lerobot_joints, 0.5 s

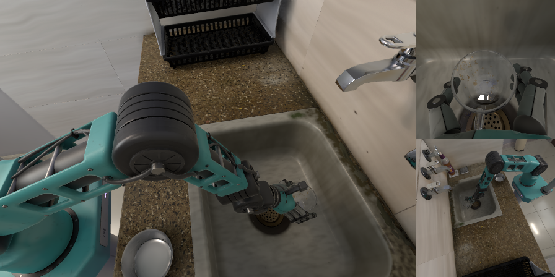R joints 6 63 97 0 -32 90, 691 -71 802, 77 -8 -63, -11 -99 0, 86, tips 0 -51 122, 19 50 123, 0 50 124, -19 50 124. Camera 414 -219 1416, 11 60 -79, 96 -27 -8
{"j1.pos": 6.0, "j2.pos": 63.2, "j3.pos": 97.4, "j4.pos": 0.0, "j5.pos": -31.7, "j6.pos": 90.1, "grip.pos": 81, "thumb_x.pos": 0.0, "thumb_y.pos": -51.4, "thumb_z.pos": 121.7, "index_x.pos": 19.3, "index_y.pos": 49.7, "index_z.pos": 123.5, "middle_x.pos": 0.0, "middle_y.pos": 49.7, "middle_z.pos": 123.5, "ring_x.pos": -19.3, "ring_y.pos": 49.5, "ring_z.pos": 123.6}

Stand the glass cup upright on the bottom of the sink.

{"j1.pos": 6.0, "j2.pos": 60.6, "j3.pos": 101.3, "j4.pos": 0.0, "j5.pos": -32.9, "j6.pos": 90.1, "grip.pos": 95, "thumb_x.pos": 0.0, "thumb_y.pos": -59.5, "thumb_z.pos": 121.7, "index_x.pos": 19.3, "index_y.pos": 57.9, "index_z.pos": 123.5, "middle_x.pos": 0.0, "middle_y.pos": 57.9, "middle_z.pos": 123.5, "ring_x.pos": -19.3, "ring_y.pos": 57.8, "ring_z.pos": 123.6}
